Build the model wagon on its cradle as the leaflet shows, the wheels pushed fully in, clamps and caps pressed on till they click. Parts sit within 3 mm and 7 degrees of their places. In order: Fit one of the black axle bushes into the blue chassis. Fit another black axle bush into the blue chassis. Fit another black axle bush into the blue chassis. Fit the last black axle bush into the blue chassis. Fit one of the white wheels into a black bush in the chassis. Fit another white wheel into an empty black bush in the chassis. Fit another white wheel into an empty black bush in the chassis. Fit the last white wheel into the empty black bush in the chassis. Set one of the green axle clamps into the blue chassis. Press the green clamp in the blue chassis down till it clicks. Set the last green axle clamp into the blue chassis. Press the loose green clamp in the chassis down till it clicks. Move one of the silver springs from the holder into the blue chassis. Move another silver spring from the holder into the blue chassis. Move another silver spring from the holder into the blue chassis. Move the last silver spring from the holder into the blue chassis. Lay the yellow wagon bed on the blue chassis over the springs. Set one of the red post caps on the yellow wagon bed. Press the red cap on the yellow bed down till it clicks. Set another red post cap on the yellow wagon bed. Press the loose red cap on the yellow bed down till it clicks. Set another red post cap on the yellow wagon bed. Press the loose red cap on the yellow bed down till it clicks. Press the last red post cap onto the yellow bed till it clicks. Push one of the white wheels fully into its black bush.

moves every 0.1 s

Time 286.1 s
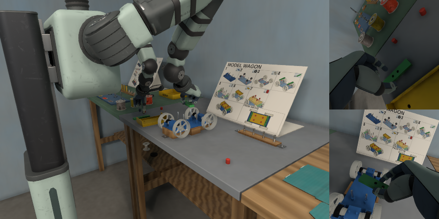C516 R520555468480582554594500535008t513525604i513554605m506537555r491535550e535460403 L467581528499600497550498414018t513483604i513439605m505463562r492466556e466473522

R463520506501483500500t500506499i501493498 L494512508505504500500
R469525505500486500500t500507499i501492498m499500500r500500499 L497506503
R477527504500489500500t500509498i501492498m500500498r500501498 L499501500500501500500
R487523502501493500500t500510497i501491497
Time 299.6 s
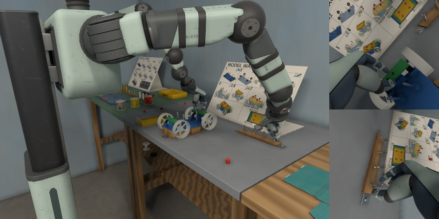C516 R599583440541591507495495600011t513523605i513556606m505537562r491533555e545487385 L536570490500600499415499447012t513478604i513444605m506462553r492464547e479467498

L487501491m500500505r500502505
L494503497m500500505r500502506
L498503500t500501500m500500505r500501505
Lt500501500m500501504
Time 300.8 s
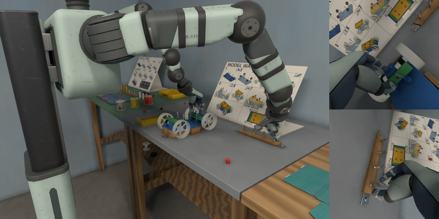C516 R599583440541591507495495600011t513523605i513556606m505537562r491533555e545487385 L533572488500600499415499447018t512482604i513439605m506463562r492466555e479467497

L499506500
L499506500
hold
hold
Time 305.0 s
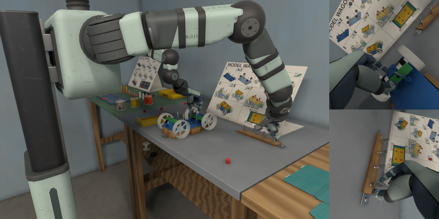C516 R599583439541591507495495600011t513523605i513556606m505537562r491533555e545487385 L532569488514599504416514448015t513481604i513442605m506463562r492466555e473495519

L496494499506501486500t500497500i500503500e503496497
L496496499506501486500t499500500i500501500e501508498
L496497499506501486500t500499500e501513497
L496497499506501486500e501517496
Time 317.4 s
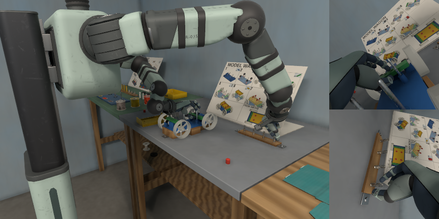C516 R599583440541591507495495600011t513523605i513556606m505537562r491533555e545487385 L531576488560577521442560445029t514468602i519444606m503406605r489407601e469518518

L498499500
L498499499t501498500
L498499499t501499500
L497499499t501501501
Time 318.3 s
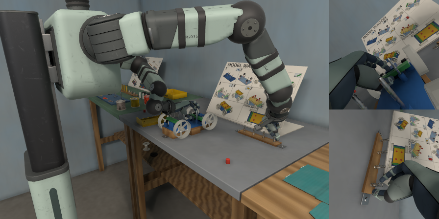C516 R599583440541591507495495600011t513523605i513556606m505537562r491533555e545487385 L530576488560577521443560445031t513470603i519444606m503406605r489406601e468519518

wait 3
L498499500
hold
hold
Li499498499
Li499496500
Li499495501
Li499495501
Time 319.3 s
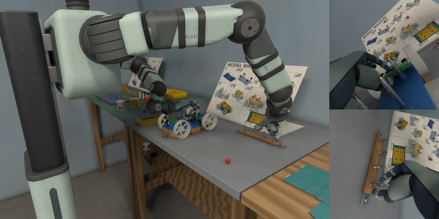C516 R599583440541591507495495600011t513523605i513556606m505537562r491533555e545487385 L530576488560577522443560445034t513470603i518440606m503406605r489406601e468519518

Li499495500
Li500495500
Li500495500
Li500495500
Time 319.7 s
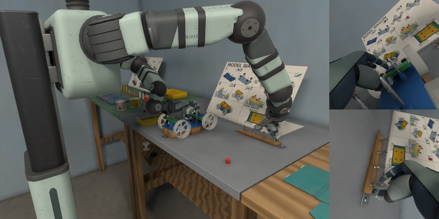C516 R599583440541591507495495600011t513523605i513556606m505537562r491533555e545487385 L530576488560577522443560445036t513470603i517434606m503406605r489406601e468519518

Li500495500
Li500495500
Li500495500
Li500495500
Li500495500
Li500495499
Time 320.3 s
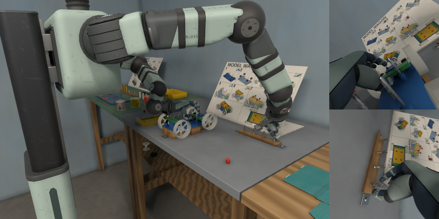C516 R599583440541591507495495600011t513523605i513556606m505537562r491533555e545487385 L530576488560577522443560445041t513470603i517426606m503406605r489406601e468519518

L498499500500500501500i500495499
Li500495499
L499500500500499501500
L499500500500499502500
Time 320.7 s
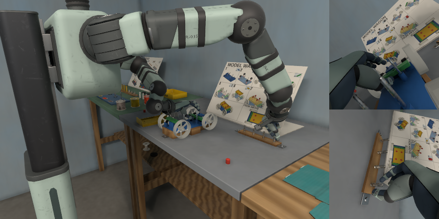C516 R599583440541591507495495600011t513523605i513556606m505537562r491533555e545487385 L530576488559578522442559444044t513470603i517420605m503406605r489406601e467520518

L499500500i500499500
L499500499501500502500i500499500
L499500499501500503500
L499500500500499503500i500499500
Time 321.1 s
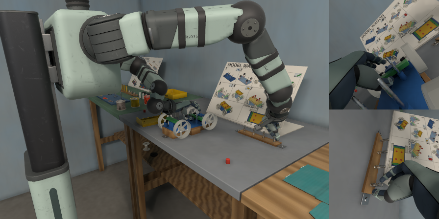C516 R599583440541591507495495600011t513523605i513556606m505537562r491533555e545487385 L530576488556580523440558445044t513470603i517419605m503406605r489406601e467521518

L499500500500499503500
L499500500501499503500i500499500
L499501499501499503500i500499500
L500501499501499503500
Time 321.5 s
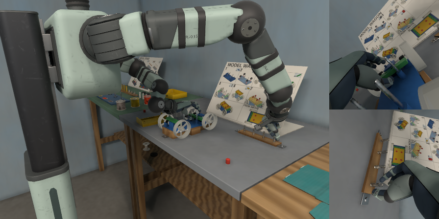C516 R599583440541591507495495600011t513523605i513556606m505537562r491533555e545487385 L530577488551582525438556444045t513470603i517418605m503406605r489406601e465524518

L500500500501499504500i500499500
L499501500500499504500i500499500
L499501500500499504500
L499500499501499503500i500499500
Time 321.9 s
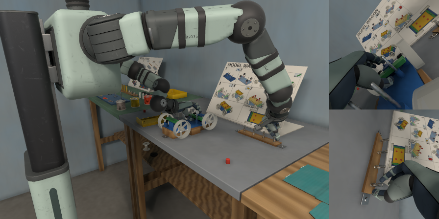C516 R599583440541591507495495600011t513523605i513556606m505537562r491533555e545487385 L531578488546585526436552444045t513470603i517416605m503406605r489406601e464527518

L499500499501499503500i500499500
L499500499500500503500i500499500
L499500500500500502500i500498500
L499500500
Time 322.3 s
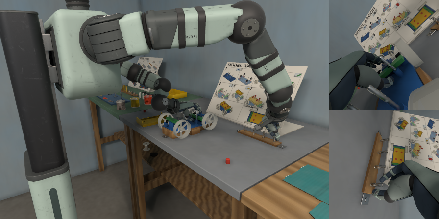C516 R599583440541591507495495600011t513523605i513556606m505537562r491533555e545487385 L531578488542586528434550444046t513470603i517415605m503406605r489406601e463529517

L499499499501499501500i500497499
Li501496499
hold
Li500498499
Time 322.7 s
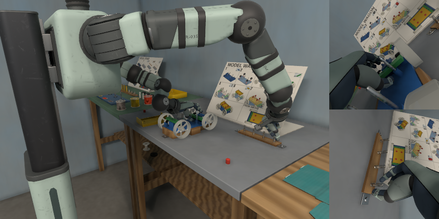C516 R599583440541591507495495600011t513523605i513556606m505537562r491533555e545487385 L531578488541587529434550444048t513469603i518410604m503406605r489406601e462530516

Li500497499
L499500501
L500500502499501500500i500499500
L501500503i500499500
L501500503t500501501
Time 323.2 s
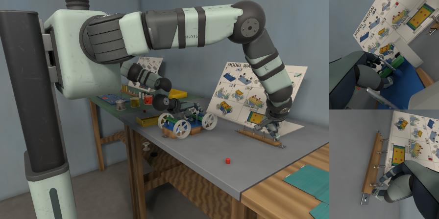C516 R599583440541591507495495600011t513523605i513556606m505537562r491533555e545487385 L531579488541587528433549444049t513469603i518408603m503406605r489406601e463528517

L502500503
L503499503
L503499502t500501500
L502499502t501501500
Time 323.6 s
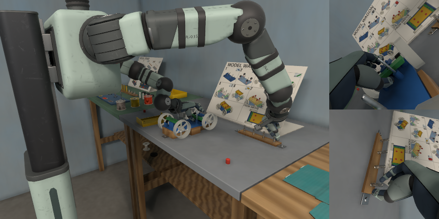C516 R599583440541591507495495600011t513523605i513556606m505537562r491533555e545487385 L533579489541587528433549444050t513470604i518408603m503406605r489406601e465526517

L501499502t501503500
Lt501501500
Lt501501500
Lt502500500
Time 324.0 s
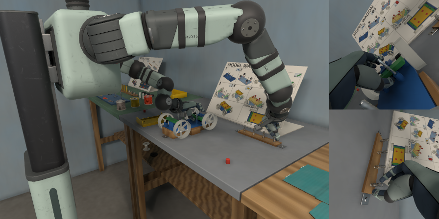C516 R599583440541591507495495600011t513523605i513556606m505537562r491533555e545487385 L534579490541587528433549444051t513471604i518408603m503406605r489406601e465525517

Lt502499500
Lt502498499
Lt502497499
Lt501497499
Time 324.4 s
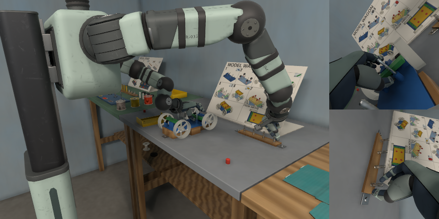C516 R599583440541591507495495600011t513523605i513556606m505537562r491533555e545487385 L534579490541587528433549444050t516470603i518408603m503406605r489406601e465525517

hold
hold
Lt500499501
Lt500500501
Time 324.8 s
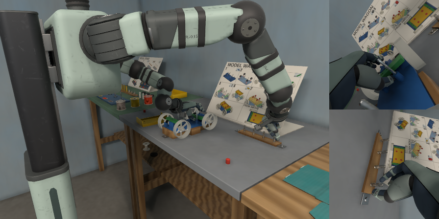C516 R599583440541591507495495600011t513523605i513556606m505537562r491533555e545487385 L534579490541587528433549444049t516469604i518408603m503406605r489406601e465525517

L498498499501499499500t500501501
L497498498501498498500t500502501
L496497498499498497500t499502500
L497496499498498495500t498501500
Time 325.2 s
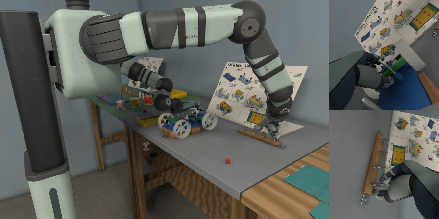C516 R599583440541591507495495600011t513523605i513556606m505537562r491533555e545487385 L533578489543586528437551442051t515471605i518408603m503406605r489406601e464527516

L497496500498498493500t497500500
L497496501498498493500t498499500
L496496501497499493500
L497496501497499493500t499500500
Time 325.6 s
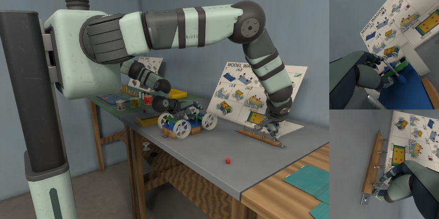C516 R599583440541591507495495600011t513523605i513556606m505537562r491533555e545487385 L532576489551582526443555438051t513471605i518408603m503406605r489406601e465526517

L497496501497499493500
L498497501497499494500
L498497501498500495500
L498497500500501497500
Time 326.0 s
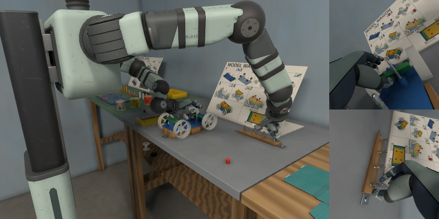C516 R599583440541591507495495600011t513523605i513556606m505537562r491533555e545487385 L532575489558578523448557436051t512471605i518408603m503406605r489406601e465523518

hold
hold
Li500502501
Li501500500
Li501505502
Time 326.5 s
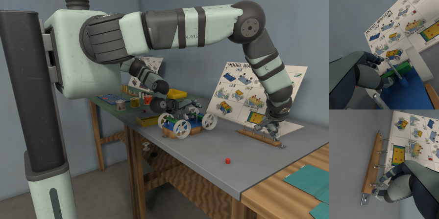C516 R599583440541591507495495600011t513523605i513556606m505537562r491533555e545487385 L532575489558578523448558437050t512471605i518409604m503406605r489406601e466523518

Li502505502
Li502505502
Li502505502
Li501505502
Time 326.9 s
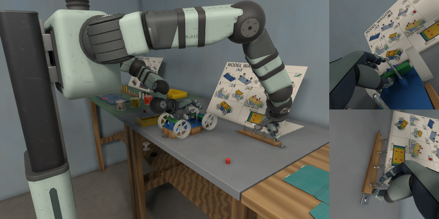C516 R599583440541591507495495600011t513523605i513556606m505537562r491533555e545487385 L532575489558578523448557437048t512471605i521415606m503406605r489406601e466523518

Li500505502
Li500505501
Li500505501
Li500505501
